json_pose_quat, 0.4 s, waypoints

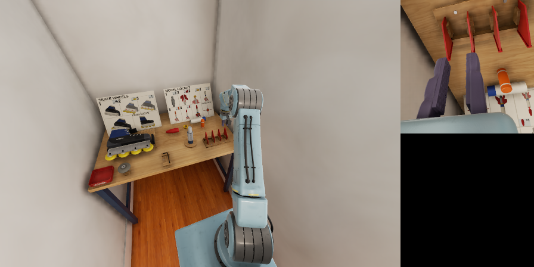R 640 -221 182, -1 0 -100, 0 100 0, 20. Camera 19 158 743, 70 -24 -67, -32 -95 0
{"arm": {"position": [0.640, -0.221, 0.182], "rotation": [0.005, 0.001, -1.000, 0.002], "gripper": 0.020}}

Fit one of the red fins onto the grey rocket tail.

{"arm": {"position": [0.688, -0.260, 0.114]}}
